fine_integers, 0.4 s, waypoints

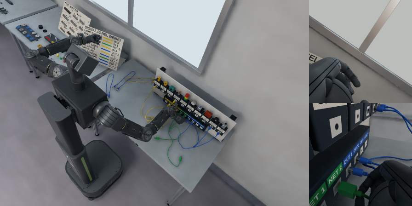R 636 -409 47, 59 5 -81, 2 -100 -5, 0, tips 13 33 90, 16 42 91, 6 38 53, -8 35 48, -18 35 43. L 505 400 389, 55 -79 -26, -82 -57 0, 14, tips 14 -21 90, 14 -58 91, 5 -37 62, -9 -33 56, -18 -33 50. Base. Camera -280 -700 1390, 51 33 -79, 66 -74 13
63597,-40869,4741,-29383,-106,-9591,0,1336,3344,9041,1618,4169,9142,562,3816,5283,-832,3517,4761,-1815,3474,4319,50523,39998,38875,18895,-9855,14446,1386,1383,-2083,9047,1413,-5805,9127,549,-3652,6225,-876,-3324,5554,-1811,-3290,5008,0,0,0

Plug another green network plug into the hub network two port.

64247,-40721,5019,-29391,-113,-9594,32,1582,4301,8494,1820,3223,8442,561,3812,5269,-824,3583,4692,-1769,3444,4326,50498,40004,38879,18896,-9854,14444,1393,1362,-2062,9051,1390,-5796,9125,548,-3656,6261,-885,-3330,5570,-1791,-3287,5006,-5,0,-4
